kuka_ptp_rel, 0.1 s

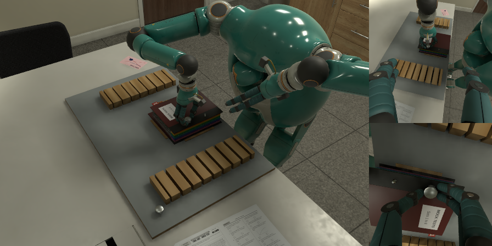R joints 89 52 -62 130 83 -97 87, 357 -95 95, -1 0 -100, 99 14 -1, 26, tips 0 -22 145, 12 21 146, -12 20 146. L joints 89 111 -41 137 -34 55 -130, 325 145 328, 5 -71 -70, -100 -6 -1, 126, tips 0 75 145, 12 -74 147, -12 -74 147. Torso joints 409. Base. Camera 983 644 947, -47 -57 -67, -77 64 0

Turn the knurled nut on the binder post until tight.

R: PTP_REL {A1 0.21, A2 0.38, A3 -0.31, A4 0.31, A5 -0.33, A6 0.51, A7 -11.53}
R: GRIP(27.4)
